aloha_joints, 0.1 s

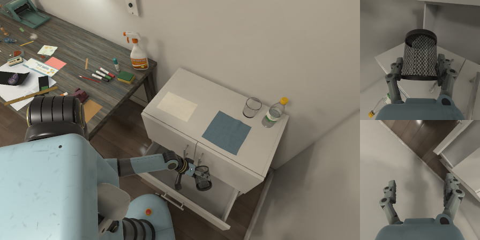R joints 30 0 86 0 -115 0, 516 -241 930, 0 0 -100, 0 100 0, 104. L joints -13 -2 92 22 -40 36, 420 165 738, 64 -26 -73, -52 54 -66, 77. Torso joints 535. Camera 251 -71 1746, 12 50 -86, 97 -23 0
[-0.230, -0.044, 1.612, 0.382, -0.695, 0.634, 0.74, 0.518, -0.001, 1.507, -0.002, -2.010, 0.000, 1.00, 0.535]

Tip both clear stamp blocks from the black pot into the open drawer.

[-0.175, -0.039, 1.508, 0.422, -0.628, 0.730, 0.63, 0.517, 0.000, 1.508, 0.000, -2.011, 0.000, 1.00, 0.535]
